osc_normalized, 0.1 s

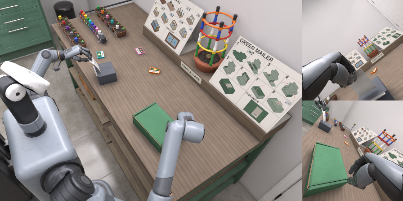R 575 -100 959, 9 16 -98, 53 83 18, 8, tips 16 35 124, 25 59 125, 6 59 124, -13 40 67. L 387 541 976, 70 -11 -70, -70 9 -71, 0, tips 17 -41 123, 24 -54 124, 6 -55 124, -14 -43 57. Base. Camera 144 -531 1819, 35 56 -75, 86 -51 2

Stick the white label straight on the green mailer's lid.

[0.000, 0.000, 0.000, 0.000, 0.000, 0.000, 0.82, 0.000, 0.000, 0.000, 0.000, 0.000, 0.000, 0.000, 0.000, 0.000, 0.000, 0.000, 0.000, 0.001, -0.001, 0.004, 0.000, 0.000, 0.000, 1.00, 0.000, 0.000, 0.000, 0.000, 0.000, 0.000, 0.000, 0.000, 0.000, 0.000, 0.000, 0.000, 0.000, 0.000, 0.000]
